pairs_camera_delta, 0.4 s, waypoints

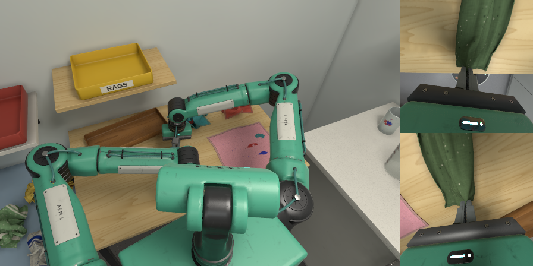R -100 61 1093, -10 69 72, -98 6 -19, 3. L -58 224 946, -10 67 74, 98 -7 20, 4. Base. Camera 921, 1 -67 -74

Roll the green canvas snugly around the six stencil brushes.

R: position x=-6 y=-9 z=-12 rotation rx=+0.6 ry=+0.2 rz=-0.2 grip=-3 | L: position x=-8 y=-9 z=-12 rotation rx=-0.9 ry=+0.4 rz=-0.3 grip=-4 | base forward=+0 left=+0 turn_left=+0.0
